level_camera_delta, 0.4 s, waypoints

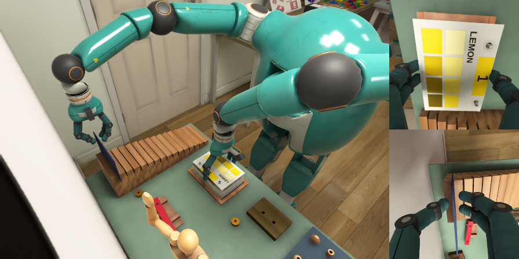R -307 517 524, 1 100 0, 79 -1 62, 13, tips 0 -16 145, 12 15 146, -12 15 146. L 76 649 508, -2 100 0, -78 -2 -63, 101, tips 0 62 146, 12 -56 146, -12 -57 146. Base. Camera 1472, -1 68 73, 100 1 0

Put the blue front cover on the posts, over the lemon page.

R500500500500500500492t500504500i500496500m500495500 L500510500500500500485t500495500i500505501m500503500
